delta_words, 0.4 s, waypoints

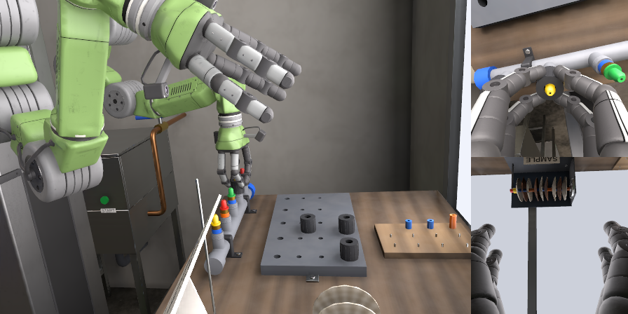R 43 41 433, 80 57 -17, 20 0 98, 126, tips 18 -74 147, 18 74 147, -18 74 147, -18 -74 147. L -30 326 962, 0 100 0, -42 0 -91, 8, tips 19 12 146, 18 -12 146, -18 -11 145, -18 12 145. Base. Camera 409, -3 26 97, 99 10 0

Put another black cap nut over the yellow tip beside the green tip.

R right 0i500500500m500500500 L down 1 ccw 2 open 23t499512500i500488501m500487501r500511501
